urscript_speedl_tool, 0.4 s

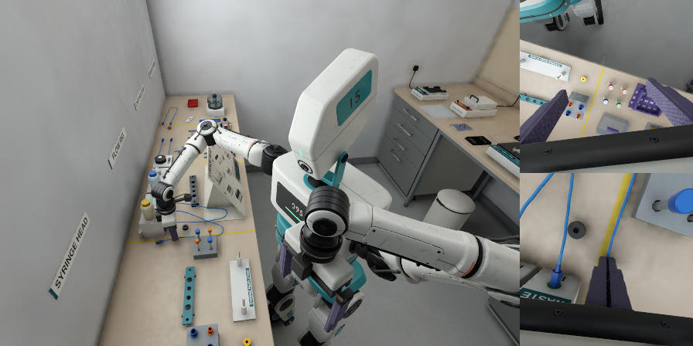R -337 961 750, 0 100 0, 30 0 -95, 2. L 108 576 299, 0 100 0, 57 0 -82, 128. Base. Camera 985, 1 63 78, 100 -2 0

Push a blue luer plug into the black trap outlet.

speedl(in_tool([0.053, 0.048, 0.016, -0.01, 0.00, -0.34]), a=5) # right
rq_move(255) # right
speedl(in_tool([0.000, 0.000, 0.000, 0.00, 0.00, 0.00]), a=5) # left
rq_move(0) # left
set_base([0.000, 0.000, 0.000])
